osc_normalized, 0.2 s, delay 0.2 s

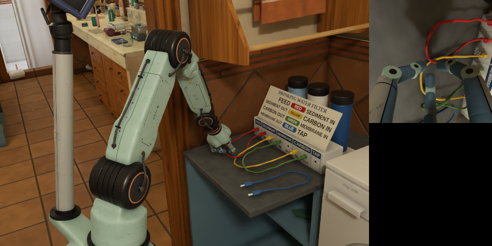R 541 146 783, 56 9 -82, 67 -63 39, 18, tips 0 -16 147, 17 10 147, -13 7 147. Base. Camera -432 -716 1487, 60 69 -41, 73 -68 -7

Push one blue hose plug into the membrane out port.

[-0.192, -0.142, 0.000, -0.014, 0.131, 0.425, 0.76, 0.000, 0.000, 0.000, 0.000, 0.000, 0.000, 0.000, 0.000, 0.000, 0.000, 0.000, 0.000]
